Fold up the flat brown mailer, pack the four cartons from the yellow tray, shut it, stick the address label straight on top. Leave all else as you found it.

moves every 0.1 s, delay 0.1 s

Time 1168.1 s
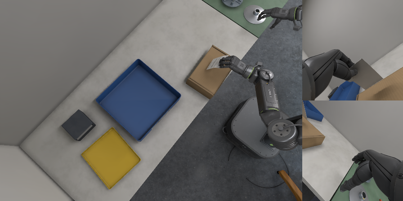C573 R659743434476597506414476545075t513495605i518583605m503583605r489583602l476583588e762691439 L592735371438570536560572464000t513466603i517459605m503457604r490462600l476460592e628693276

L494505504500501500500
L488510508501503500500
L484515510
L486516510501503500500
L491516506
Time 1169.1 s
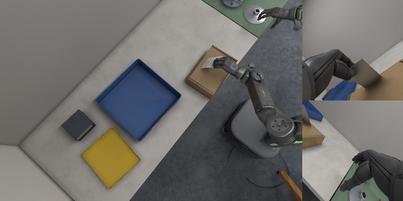C573 R659743434476597506414476545075t513495605i518583605m503583605r489583602l476583588e762691440 L589744374439568540558573463000t513466603i517459605m503457604r490462600l476460592e630697280

L517522487503500504500e509511500
L515522490e509511503
L513521491502500503500e509512504
L510519493502500503500
L507513495
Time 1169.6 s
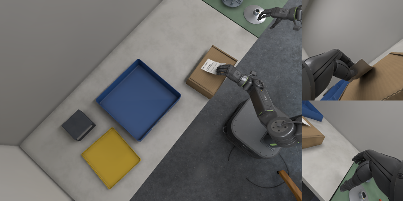C573 R659743434476597506414476545075t513495605i518583605m503583605r489583602l476583588e762691440 L595754369436564542554577466000t513466603i517459605m502457604r490462600l476460592e634702280

hold
hold
hold
hold
Lt501494498i500508496m501502499
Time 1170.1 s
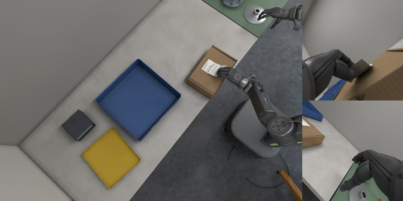C573 R659743434476597506414476545075t513495605i518583605m503583605r489583602l476583588e762691440 L597757368435562543553578467000t512466603i517459605m502457604r490462600l476460592e636704280

Lt501500500i500501500m500501500
Lt500501500i500499500m500499500r500499500l500499500
Lt500502500i500499500m500498500r500498500l500498500
Lt500502500i500498500r500497500l500497500
Lt500503500i500497500m499497500r500496500l500497500
